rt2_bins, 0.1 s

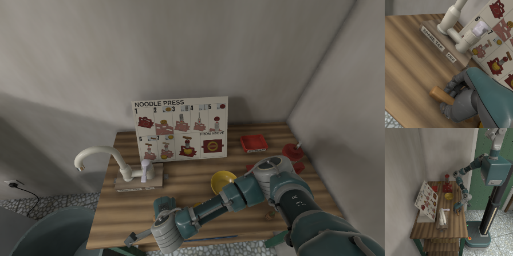R 329 91 821, -1 1 -100, 97 23 -1, 17, tips 16 30 124, 21 61 125, 4 61 125, -12 60 122, -28 59 109. Base. Camera 131 -8 1541, 66 -5 -75, -7 -100 0

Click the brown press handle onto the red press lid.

0 128 128 128 128 128 128 250 128 128 128 128 128 128 128 128 128 128 128 128 128 128 128 128 128 128
